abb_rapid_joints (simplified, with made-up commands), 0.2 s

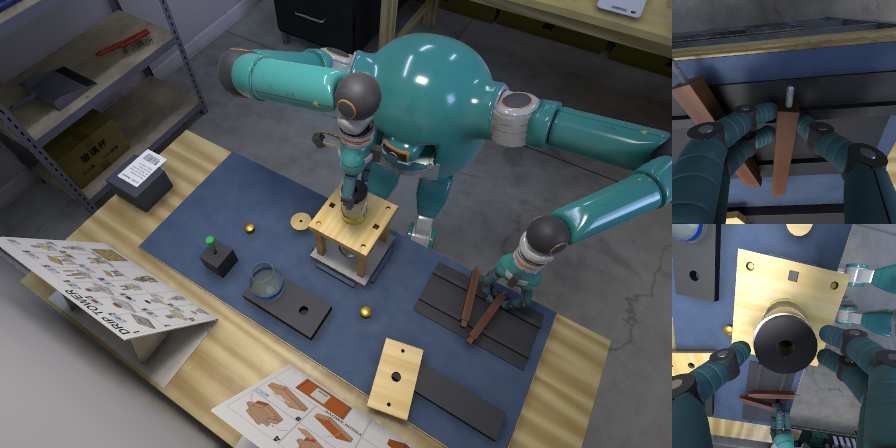R joints 147 51 -74 92 121 -104 -107, 439 -39 273, 1 -1 -100, -100 -9 -1, 59, tips 0 -38 145, 12 38 147, -12 37 147. L joints 123 103 -95 126 -85 70 121, 453 322 42, 18 -5 -98, 31 95 1, 15, tips 0 19 147, 12 -13 147, -12 -14 147. Torso joints 358. Base. Camera 913 129 943, -48 -22 -85, -37 93 -3
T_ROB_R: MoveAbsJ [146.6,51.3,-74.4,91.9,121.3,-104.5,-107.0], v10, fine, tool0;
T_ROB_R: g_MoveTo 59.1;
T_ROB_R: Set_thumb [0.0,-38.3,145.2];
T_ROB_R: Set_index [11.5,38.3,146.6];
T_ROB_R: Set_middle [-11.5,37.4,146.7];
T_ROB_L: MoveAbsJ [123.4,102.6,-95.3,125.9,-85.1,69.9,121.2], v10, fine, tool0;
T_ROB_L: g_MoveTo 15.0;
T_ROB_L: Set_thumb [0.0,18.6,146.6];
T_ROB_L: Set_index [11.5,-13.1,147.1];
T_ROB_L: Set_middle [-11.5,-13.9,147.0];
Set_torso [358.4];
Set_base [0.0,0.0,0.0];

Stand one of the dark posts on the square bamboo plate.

T_ROB_R: g_MoveTo 63.7;
T_ROB_R: Set_thumb [0.0,-40.7,145.1];
T_ROB_R: Set_index [11.5,40.9,146.6];
T_ROB_R: Set_middle [-11.5,40.6,146.6];
T_ROB_L: MoveAbsJ [123.1,102.4,-95.4,125.6,-84.6,69.4,120.9], v20, fine, tool0;
T_ROB_L: g_MoveTo 0.2;
T_ROB_L: Set_thumb [0.0,-10.3,130.5];
T_ROB_L: Set_index [11.5,7.6,136.6];
T_ROB_L: Set_middle [-11.5,7.3,136.5];
Set_base [-0.1,0.2,0.0];
